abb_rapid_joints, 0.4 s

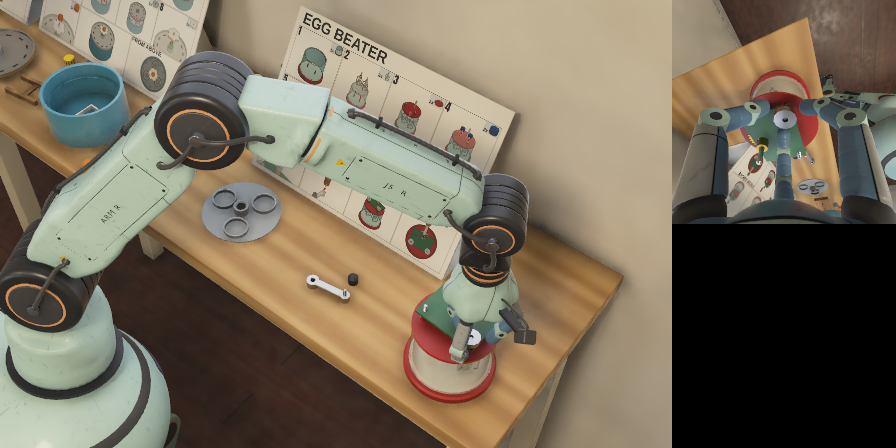R joints 59 29 81 9 65 168, 285 -473 139, 0 0 -100, -64 77 0, 38, tips 0 -27 146, 24 15 146, -23 12 146. Torso joints 249. Base. Camera -356 -758 1170, 50 41 -76, 63 -78 0
MoveAbsJ [59.0,28.9,81.3,8.6,65.2,168.3], vmax, fine, tool0;
g_MoveTo 38.2;
Set_thumb [0.0,-27.3,146.2];
Set_index [24.3,14.5,146.1];
Set_middle [-22.6,12.2,145.7];
Set_torso [248.9];
Set_base [0.0,0.0,0.0];

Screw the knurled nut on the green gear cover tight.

MoveAbsJ [58.8,28.6,81.5,8.2,65.1,142.1], vmax, fine, tool0;
g_MoveTo 40.6;
Set_thumb [0.0,-28.3,146.2];
Set_index [23.5,14.2,146.5];
Set_middle [-25.7,15.1,146.7];
Set_base [-0.1,-0.2,0.0];
